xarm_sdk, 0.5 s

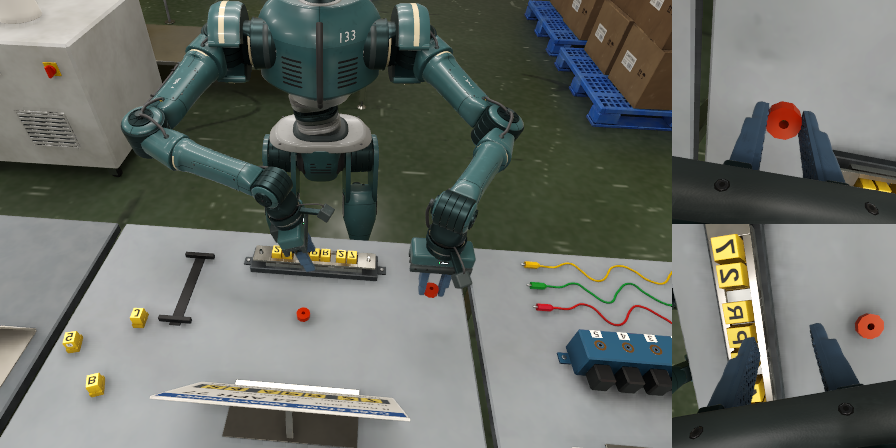R 474 -23 93, -1 31 -95, 100 0 -1, 45. L 580 223 118, 1 -1 -100, -9 -100 1, 27. Base. Camera 1100 9 822, -71 3 -71, 2 100 2
right.set_servo_cartesian([473.9, -23.3, 93.0, -179.6, -17.9, 90.0])
right.set_gripper_position(349)
left.set_servo_cartesian([580.2, 223.1, 117.6, 179.5, -0.6, -5.3])
left.set_gripper_position(211)
base.move(0.0, 0.0, 0.0)

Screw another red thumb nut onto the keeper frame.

right.set_servo_cartesian([560.0, -35.2, 66.3, -180.0, -3.0, 101.5])
left.set_servo_cartesian([580.2, 223.6, 118.0, 179.6, -0.6, -5.4])
left.set_gripper_position(8)
base.move(-0.2, -0.1, 0.0)
